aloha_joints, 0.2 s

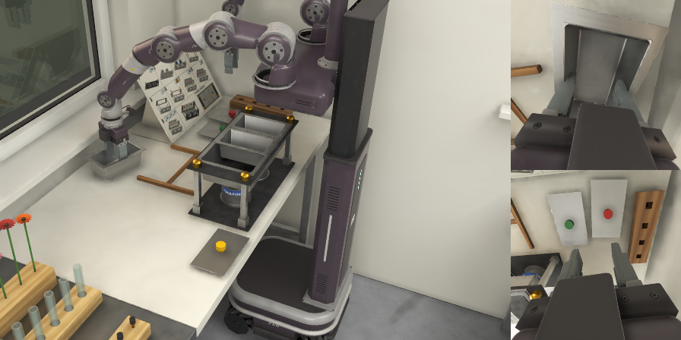R joints -11 12 41 111 0 16 5, 347 -131 1018, 0 0 -100, 10 -100 0, 47. L joints 15 81 16 43 0 40 57, 556 322 830, 0 0 -100, 95 -31 0, 58. Torso joints 846. Base. Camera -464 1634 1861, 31 -77 -55, -92 -39 4
[0.264, 1.415, 0.273, 0.759, 0.004, 0.690, 0.986, 0.62, -0.197, 0.212, 0.711, 1.934, 0.005, 0.282, 0.092, 0.50, 0.846, 0.000, 0.000, 0.000]

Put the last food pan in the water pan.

[0.265, 1.314, 0.307, 0.835, 0.004, 0.681, 0.981, 0.65, -0.178, 0.282, 0.737, 1.887, 0.005, 0.234, 0.102, 0.50, 0.846, 0.000, 0.000, 0.000]
